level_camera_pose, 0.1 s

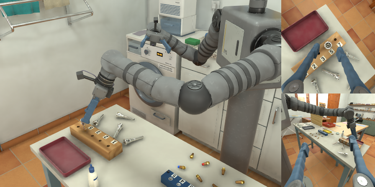R 65 435 1301, 0 7 -100, -97 -25 -2, 124. L -225 573 899, -48 88 1, 2 0 100, 53. Camera 695, -1 47 88, 100 3 0
R516609575500507400403475498124 L444643475452588501502500600053

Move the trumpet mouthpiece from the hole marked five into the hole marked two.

L440649475452588501502500600053
